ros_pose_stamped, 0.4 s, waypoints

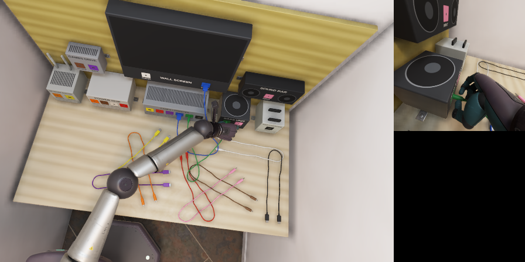R 739 -470 54, 45 -3 -89, -6 -100 0, 6, tips 17 32 106, 18 62 108, 7 44 67, -10 42 58, -22 41 52. Base. Camera 310 -265 1158, 33 -6 -94, 12 -99 11
pose: {position: {x: 0.7393, y: -0.4698, z: 0.0538}, orientation: {x: 0.972, y: -0.030, z: 0.231, w: 0.007}}
gripper: {position: 0.0060}
thumb: {thumb_x: 0.0174, thumb_y: 0.0318, thumb_z: 0.1064}
index: {index_x: 0.0179, index_y: 0.0621, index_z: 0.1083}
middle: {middle_x: 0.0067, middle_y: 0.0436, middle_z: 0.0665}
ring: {ring_x: -0.0098, ring_y: 0.0419, ring_z: 0.0580}
little: {little_x: -0.0217, little_y: 0.0409, little_z: 0.0524}
base: {forward: 0.0000, left: 0.0000, turn_left: 0.000}

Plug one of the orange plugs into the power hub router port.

pose: {position: {x: 0.6185, y: -0.4504, z: 0.0924}, orientation: {x: 0.962, y: 0.163, z: 0.218, w: -0.038}}
gripper: {position: 0.0061}
thumb: {thumb_x: 0.0171, thumb_y: 0.0318, thumb_z: 0.1063}
index: {index_x: 0.0177, index_y: 0.0626, index_z: 0.1083}
middle: {middle_x: 0.0060, middle_y: 0.0432, middle_z: 0.0742}
ring: {ring_x: -0.0098, ring_y: 0.0404, ring_z: 0.0653}
little: {little_x: -0.0212, little_y: 0.0394, little_z: 0.0594}
base: {forward: -0.0001, left: 0.0000, turn_left: 0.000}
